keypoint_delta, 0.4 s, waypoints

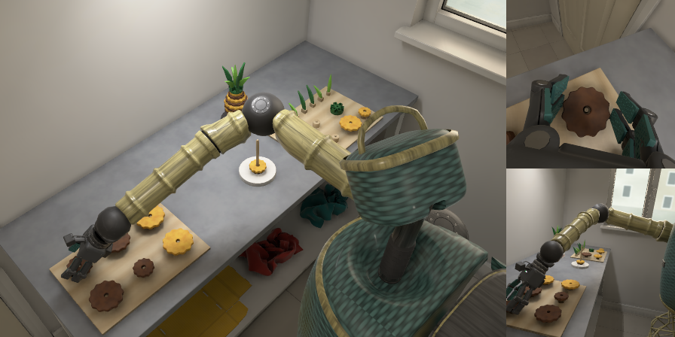R -511 1167 726, -64 77 -3, -3 1 100, 77. Base. Camera 1997, 0 73 68, 100 1 0

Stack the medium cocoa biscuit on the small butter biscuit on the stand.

R500492500500500508500500492 B500500500
